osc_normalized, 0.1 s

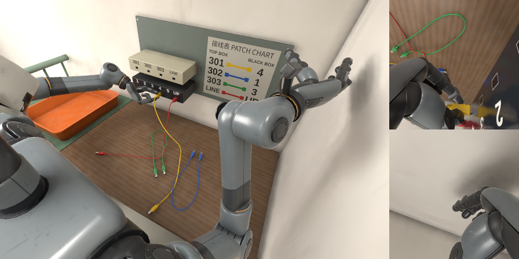R 562 -266 582, 89 37 26, 40 -91 -11, 96, tips 17 -13 122, 29 106 123, 6 107 125, -18 107 121. L 613 308 236, 73 -68 -4, 35 33 88, 0, tips 16 -36 122, 24 -57 125, 6 -45 63, -14 -43 57. Base. Camera 81 -277 733, 62 40 -68, 58 -81 5

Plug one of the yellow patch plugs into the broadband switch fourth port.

[0.000, 0.000, 0.000, 0.000, 0.000, 0.000, -1.00, 0.000, 0.000, 0.000, 0.000, 0.000, 0.000, 0.000, 0.000, 0.000, 0.000, 0.000, 0.000, 0.000, 0.000, 0.000, 0.000, 0.000, 0.000, 0.99, 0.000, 0.000, 0.000, 0.000, 0.000, 0.000, 0.000, 0.000, 0.000, 0.000, 0.000, 0.000, 0.000, 0.000, 0.000]
